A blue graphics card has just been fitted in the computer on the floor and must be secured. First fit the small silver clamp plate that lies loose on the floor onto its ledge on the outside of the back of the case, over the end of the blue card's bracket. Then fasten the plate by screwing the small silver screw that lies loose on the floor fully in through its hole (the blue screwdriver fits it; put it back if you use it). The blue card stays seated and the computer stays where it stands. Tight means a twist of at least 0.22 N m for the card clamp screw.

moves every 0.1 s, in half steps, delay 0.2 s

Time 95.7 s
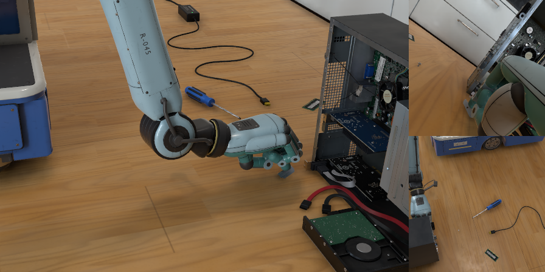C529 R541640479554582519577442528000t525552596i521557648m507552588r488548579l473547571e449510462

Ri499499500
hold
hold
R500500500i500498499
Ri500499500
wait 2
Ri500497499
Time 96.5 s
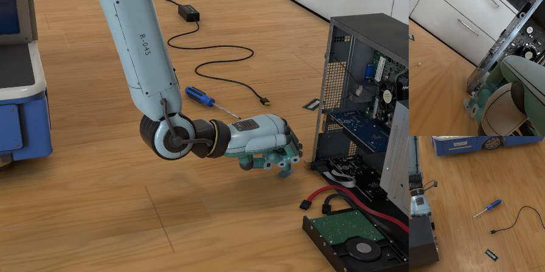C529 R541640479554582519577443528000t525552596i520558648m507552588r488548579l473547571e449510462

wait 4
R497500498
R495502497
R493502493
R492500490
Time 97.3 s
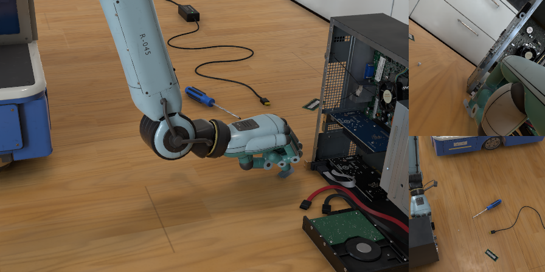C529 R541640479554582519577442529000t525552596i520557648m507552588r488548579l473547571e449510462

R488500488
R490500489
hold
R498502496
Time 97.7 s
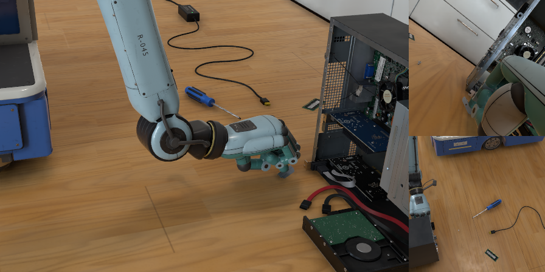C529 R540640477554582519577442529000t525552596i520557648m507552588r488548579l473547571e449509460

hold
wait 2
R502500504i500497499
R505500508502500501500
R508500510
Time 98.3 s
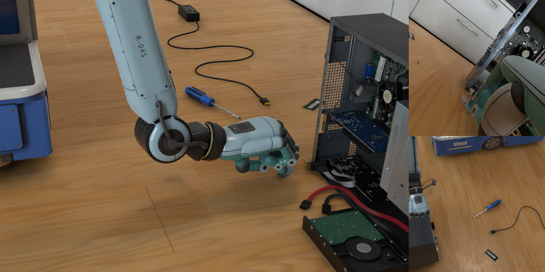C529 R539640477554582519577442528000t525552596i520557648m507552588r488548579l473547571e449509460

R508500510
R506502509
hold
Ri500499500
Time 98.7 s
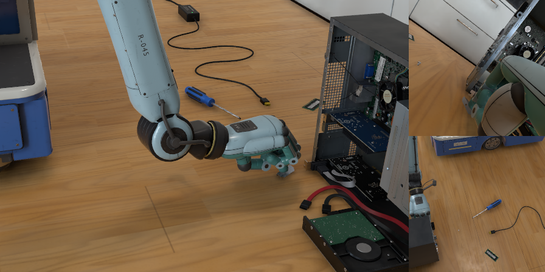C529 R541640478554582520577443528000t525552596i521556648m507552588r488548579l473547571e449509461

hold
hold
Ri500501500
hold
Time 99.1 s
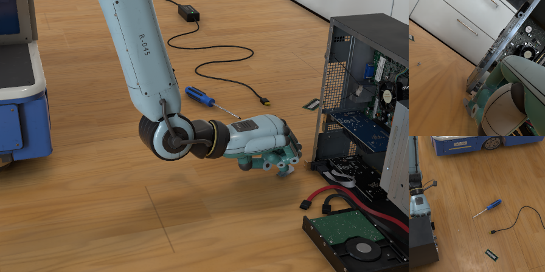C529 R541640478554582520577443528000t525552596i521555648m507552588r488548579l473547571e449510461

R497502501
R496500502i499502501
hold
R495500504i499503501
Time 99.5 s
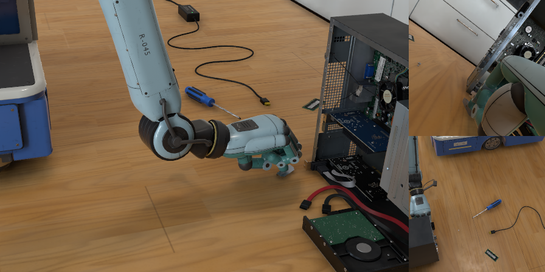C529 R541640479554582520577443528000t525552596i521555647m507552588r488548579l473547571e449509461

hold
R495500504
R495500504
hold
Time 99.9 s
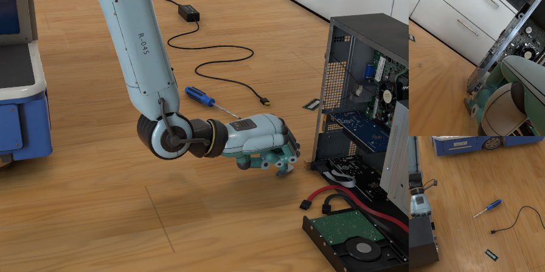C529 R540640479554582520577443528000t525552596i520557648m507552588r488548579l473547571e449509462

hold
hold
hold
R499502502
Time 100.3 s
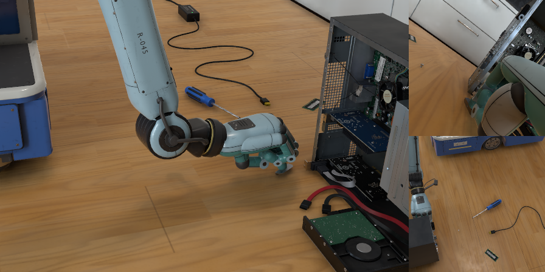C529 R540640479554582520577443528000t525552596i520557648m507552588r488548579l473547571e449509462

R498502503
R495502504
R495502504
R495502504
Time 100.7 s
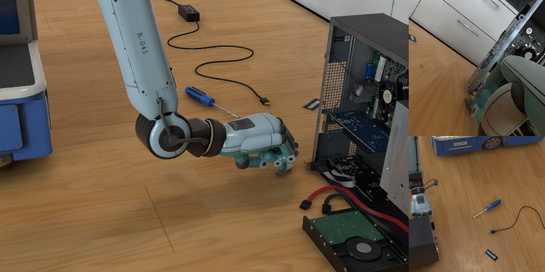C529 R539640480554582520577443528000t525552596i520558648m507552588r488548579l473547571e449509462

R495502504
Ri500499500
hold
hold
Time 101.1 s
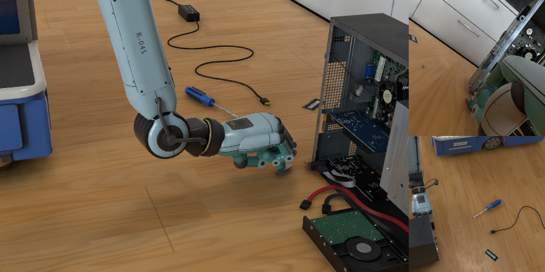C529 R539640480554582520577443528000t525552596i520558649m507552588r488548579l473547571e449509462

Ri500498499
hold
R499502502i500497499
Ri500501500
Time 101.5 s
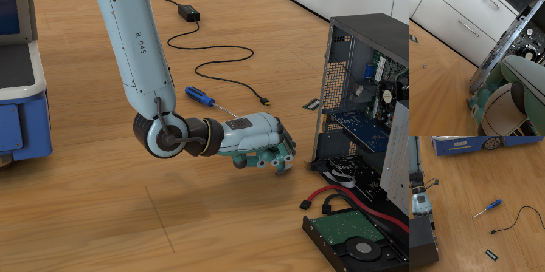C529 R538640480554582520577443528000t525552596i520558648m507552588r488548579l473547571e449509462

R498500503i500501500
Ri500499500
R495502504i499503501
Ri500501500
